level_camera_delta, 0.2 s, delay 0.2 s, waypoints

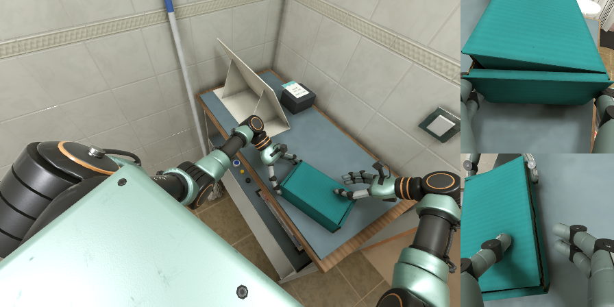R 377 612 316, -54 72 44, 73 14 67, 51, tips 0 -41 145, 12 26 146, -12 29 146. L 218 664 370, 62 54 -56, -67 0 -74, 126, tips 0 73 145, 12 -71 146, -12 -69 146. Base. Head 38 54. Camera 711, 0 81 59, 100 0 0

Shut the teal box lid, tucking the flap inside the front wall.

R503512503500499499506t500501500i500507501m500505500 L500500500500500500486t500461506i500519505m500541502 B500500501
